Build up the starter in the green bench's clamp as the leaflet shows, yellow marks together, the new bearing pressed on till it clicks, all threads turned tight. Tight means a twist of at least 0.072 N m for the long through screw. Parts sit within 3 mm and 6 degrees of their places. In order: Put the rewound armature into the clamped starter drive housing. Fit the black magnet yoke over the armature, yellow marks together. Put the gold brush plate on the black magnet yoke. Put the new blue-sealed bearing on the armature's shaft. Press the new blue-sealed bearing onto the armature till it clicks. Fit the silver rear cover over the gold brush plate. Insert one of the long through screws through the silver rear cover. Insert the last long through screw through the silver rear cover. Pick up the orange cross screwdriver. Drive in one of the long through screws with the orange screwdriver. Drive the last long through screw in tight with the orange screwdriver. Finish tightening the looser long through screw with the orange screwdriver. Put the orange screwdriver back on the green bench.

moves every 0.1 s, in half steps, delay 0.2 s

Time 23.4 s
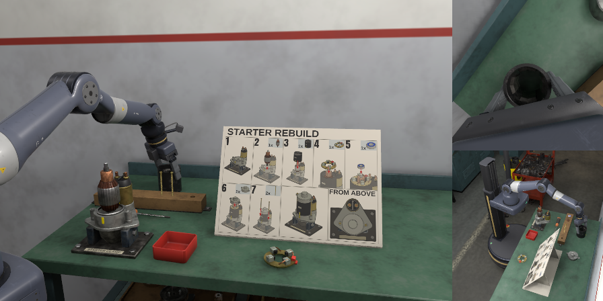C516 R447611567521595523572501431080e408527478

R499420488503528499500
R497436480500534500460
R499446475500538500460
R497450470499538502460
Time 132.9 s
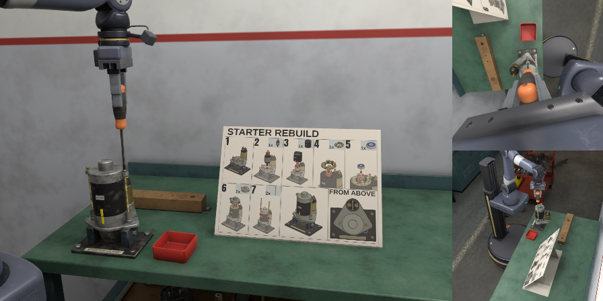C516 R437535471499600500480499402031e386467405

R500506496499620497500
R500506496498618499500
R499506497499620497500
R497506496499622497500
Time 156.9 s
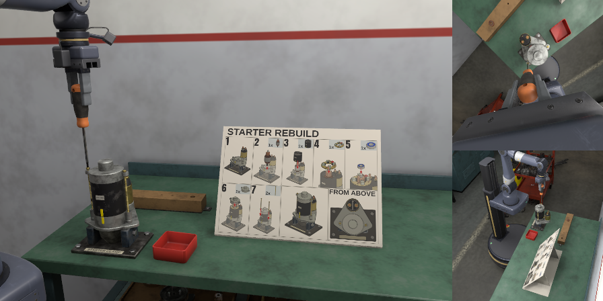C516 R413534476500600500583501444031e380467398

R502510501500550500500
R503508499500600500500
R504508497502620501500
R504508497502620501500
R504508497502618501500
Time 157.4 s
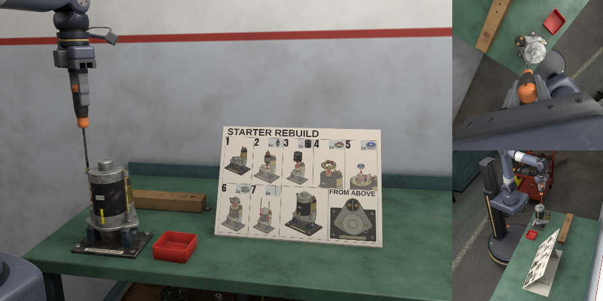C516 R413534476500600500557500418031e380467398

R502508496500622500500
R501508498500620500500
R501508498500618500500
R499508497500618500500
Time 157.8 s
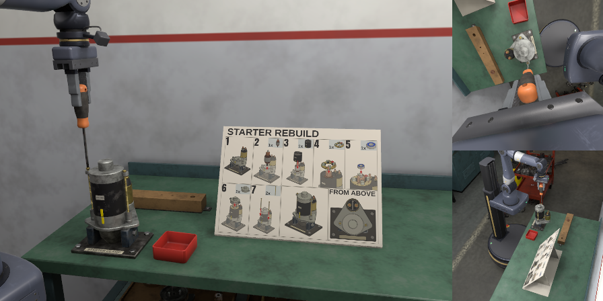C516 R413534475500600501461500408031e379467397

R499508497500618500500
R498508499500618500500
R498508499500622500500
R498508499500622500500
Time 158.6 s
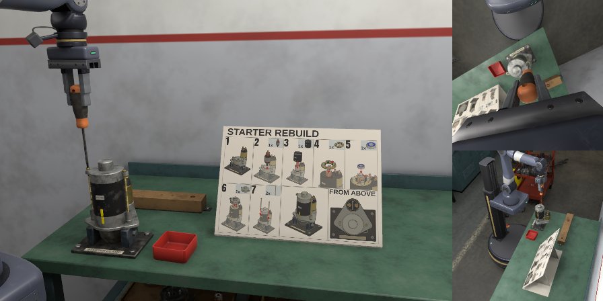C516 R412534474500600501418499557031e379467396

R501508503500620500500
R501508503499620502500
R501508503499622502500
R501508503500618500500
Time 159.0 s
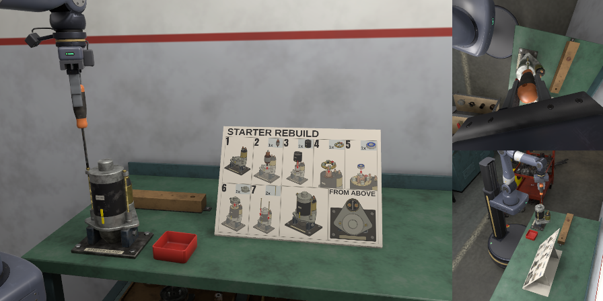C516 R411535475500600501493499600031e379467397

R501508503499610502500
R501502503499572502500
R502494501500518500500
R501492498500458500500
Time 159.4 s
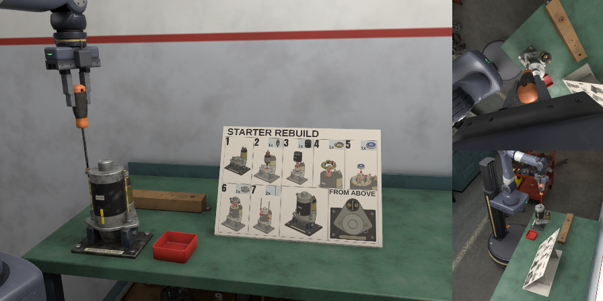C516 R412535475500600501567500574031e379467397

R499494497500410500500
R500496496500388500500
R500498496500382500500
R500500496500384500500
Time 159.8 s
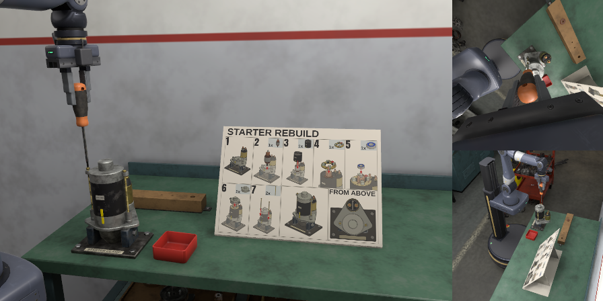C516 R412534475500600501542500591031e379467397

R503500495500384500500
R504498496500382500500
R504498497500380500500
R504500497500380500500
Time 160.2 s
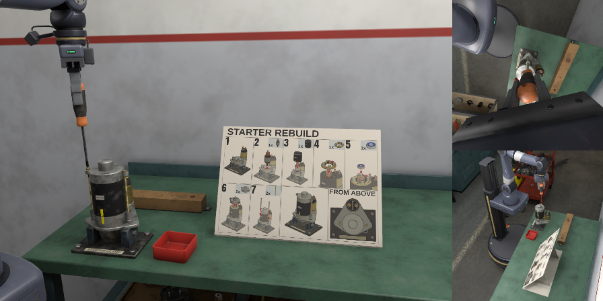C516 R412533474499600500447499585031e379467396

R505500498500384500500
R504500500501384498500
R504500500501384498500
R504500500500380500500
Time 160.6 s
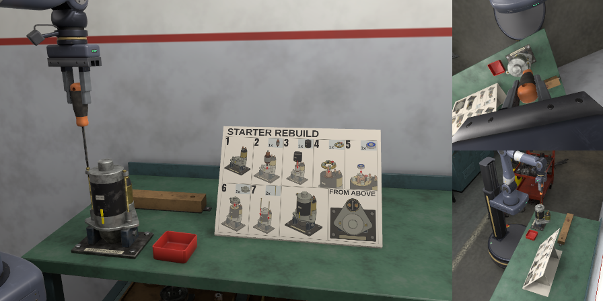C516 R413533474499600500401499512031e379467397

R504498502500382500500
R503498504500384500500
R501500503500380500500
R501500503500382500500
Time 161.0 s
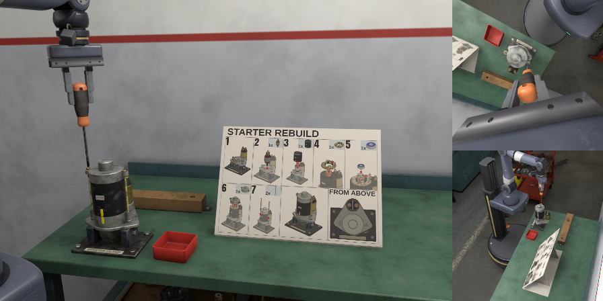C516 R413533475500600500429500430031e379467397

R501498503502382501500
R499498502502382501500
R499500502501382498500
R499502502501380498500
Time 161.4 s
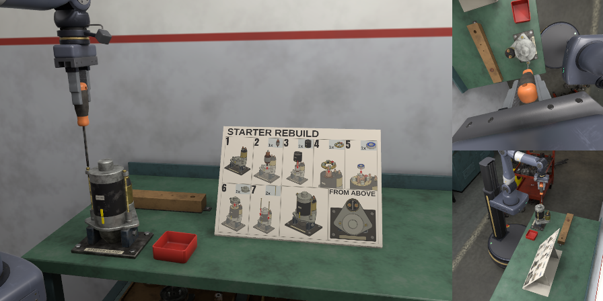C516 R413533475499600501510501400031e380467398

R497504501500392500500
R498508499500432500500
R500512500
R500510500502496501500
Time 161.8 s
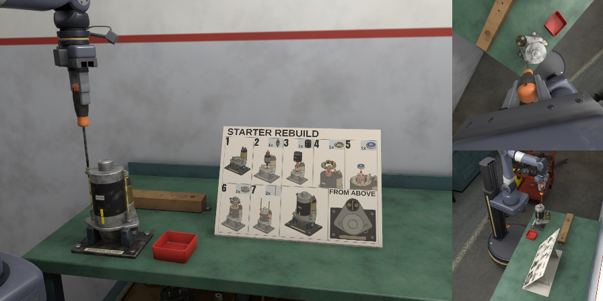C516 R413534476500600500580500440031e380467398

hold
hold
hold
R503508499502550501500
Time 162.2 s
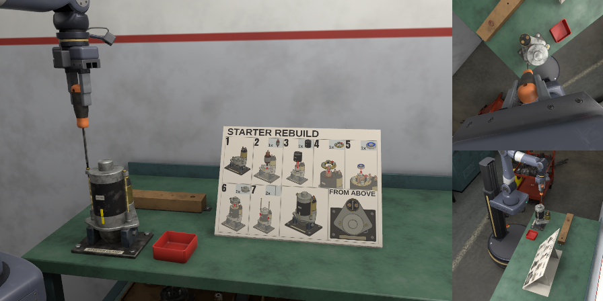C516 R413535476500600500583500444031e380467398

R504508500501600503500
R504508497499620502500
R503508499500620500500
R502508496500620500500
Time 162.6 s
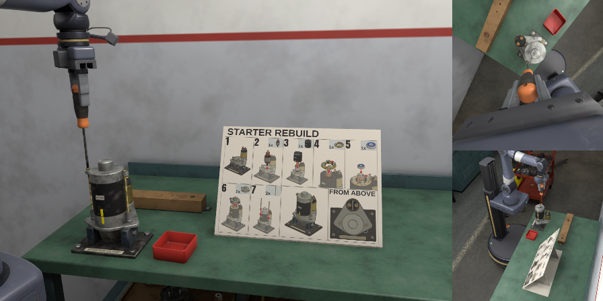C516 R413535475499600501557501418031e380467398

R502508496500622500500
R502508496500622500500
R499508497500620500500
R499508497500620500500
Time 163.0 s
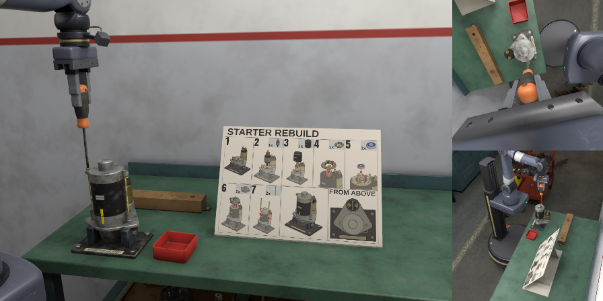C516 R413535475499600500462500408031e379467398

R499508497500620500500
R498508499500620500500
R498508499500620500500
R498508499500620500500
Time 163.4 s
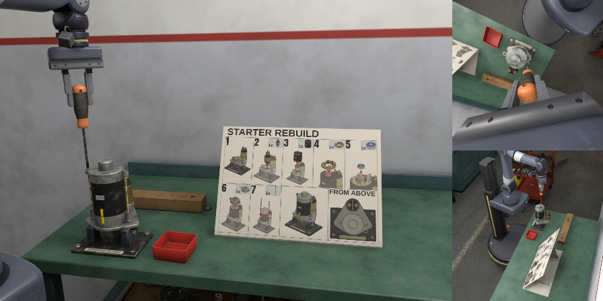C516 R413535474499600501404499472031e379467397

R497508501500622500500
R499508502500620500500
R499508502500620500500
R499508502499618502500
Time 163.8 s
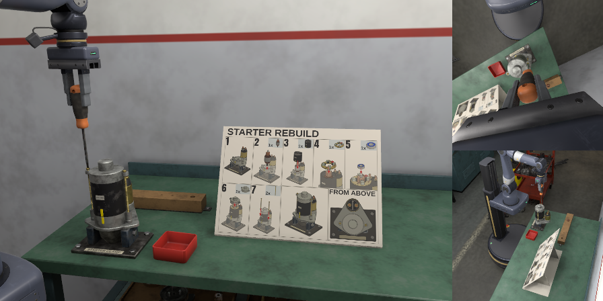C516 R412535474500600501418499557031e379467396

R501508503499620502500
R501508503499622502500
R500508504498620499500
R501508503498622499500
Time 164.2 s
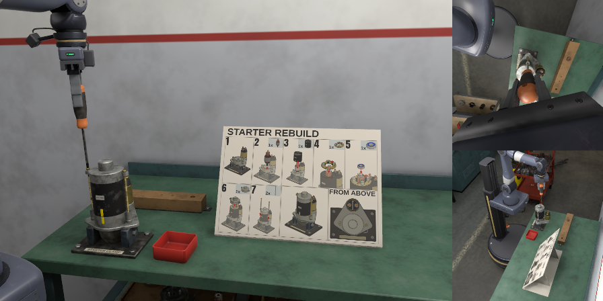C516 R412535475499600501492499600031e379467397

R503508504499614502500
R502502501499570502500
R500494500500516500500
R499492497500456500500
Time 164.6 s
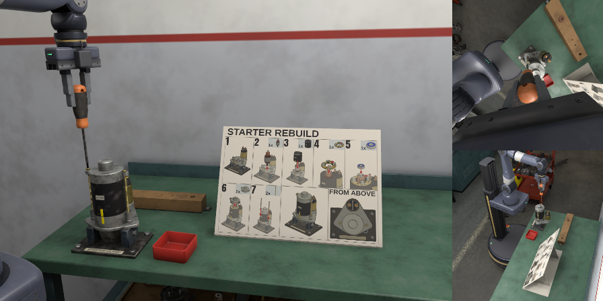C516 R412535476499600500568500573031e380467398

R500492496500408500500
R500496496500388500500
R500498496500384500500
R502500496500384500500
